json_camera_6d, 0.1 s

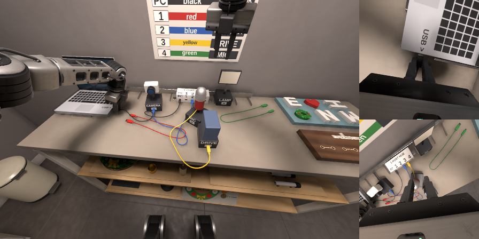R 140 -218 395, 11 50 86, 91 30 -29, 26. L -320 -58 611, -34 63 70, 9 -72 69, 15. Base. Head 0 46. Camera 422, 0 -70 -72
{"right": {"position": [0.140, -0.218, 0.395], "rotation": [0.407, -0.810, 0.423, 0.907, 0.303, -0.292], "gripper": 0.026}, "left": {"position": [-0.320, -0.058, 0.611], "rotation": [-0.935, -0.299, -0.190, 0.089, -0.718, 0.691], "gripper": 0.015}, "base": [0.000, 0.000, 0.000], "head": [0.001, 0.801]}

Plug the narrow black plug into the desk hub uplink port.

{"right": {"position": [0.140, -0.218, 0.395], "rotation": [0.407, -0.810, 0.423, 0.907, 0.303, -0.292], "gripper": 0.026}, "left": {"position": [-0.321, -0.058, 0.611], "rotation": [-0.935, -0.299, -0.190, 0.089, -0.717, 0.691], "gripper": 0.000}, "base": [0.000, 0.000, 0.000], "head": [-0.002, 0.799]}
